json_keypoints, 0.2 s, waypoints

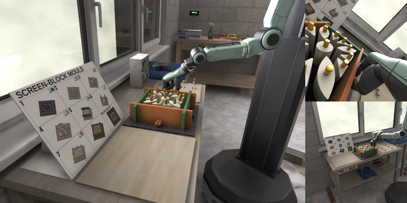R 473 -328 51, 1 -2 -100, 58 -81 2, 5, tips 19 38 149, 21 72 150, 8 54 76, -13 52 67. Base. Camera 1216 416 466, -59 -71 -40, -77 63 2
{"arm": {"points": [471.3, -326.6, 171.0, 465.7, -318.3, 50.8, 480.3, -338.7, 51.3], "thumb": [19.3, 38.5, 148.6], "index": [21.3, 71.6, 150.4], "middle": [8.3, 53.8, 76.1], "ring": [-13.3, 51.9, 67.0]}, "base": [0.0, 0.0, 0.000]}

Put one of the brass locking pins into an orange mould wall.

{"arm": {"points": [471.3, -326.7, 174.9, 465.2, -317.7, 54.7, 480.8, -339.4, 55.2], "thumb": [19.4, 37.1, 148.6], "index": [20.8, 73.7, 150.5], "middle": [8.3, 53.8, 76.0], "ring": [-13.3, 52.0, 67.0]}, "base": [-0.1, 0.0, 0.000]}
